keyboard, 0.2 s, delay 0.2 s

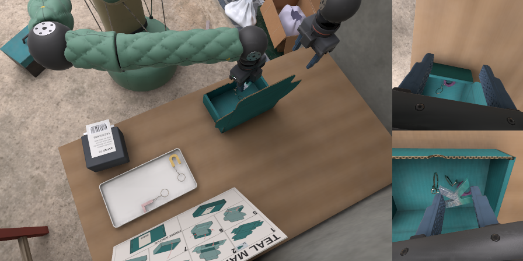R 187 747 435, 15 99 0, 73 -11 68, 38. L 362 672 495, 0 100 -1, 47 -1 -88, 66. Base. Camera 849, 2 94 33, 100 -2 0

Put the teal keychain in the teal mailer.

R> d3 f23 w4 x4 L> r1 w1 B 0 0 0.1
